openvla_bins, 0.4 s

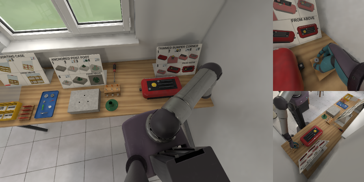R 508 -50 1066, -40 7 92, 67 -66 34, 16, tips 15 26 124, 15 68 126, 7 44 74, -10 41 66, -21 39 59. Base. Camera 957, 0 -47 -88

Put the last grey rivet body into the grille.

127 128 128 128 128 128 22 128 132 128 128 123 128 128 128 128 128 128 128 128 128 128 128 128 128
